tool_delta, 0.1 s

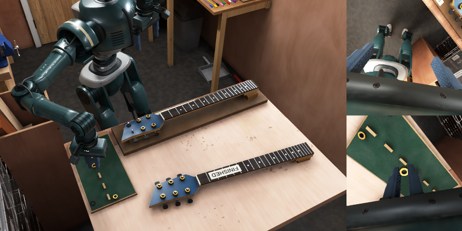R -275 978 708, 0 100 -1, -100 0 9, 15. L -104 791 1193, 0 100 0, -55 0 -83, 110. Base. Camera 2036, 0 72 70, 100 0 0

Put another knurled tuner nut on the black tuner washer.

R452483498500499478494 L500500500 B500500500
